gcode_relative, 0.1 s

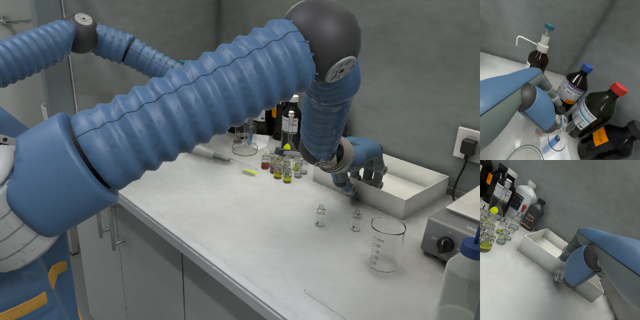R 905 -204 36, 41 3 -91, 91 12 41, 0, tips 27 60 197, 37 86 200, 8 83 199, -22 81 194. L 979 361 78, 82 2 -57, 7 -100 7, 16, tips 27 -45 198, 28 -104 200, 11 -70 120, -19 -65 107. Camera -70 -841 595, 60 69 -39, 76 -65 1

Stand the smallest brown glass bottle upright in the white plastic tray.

T1 G91 G1 X0.0 Y0.0 Z0.0 A0.0 B0.0 C0.0 S0.1
T2 G91 G1 X-0.3 Y-0.1 Z0.3 A0.0 B0.0 C0.0 S15.9
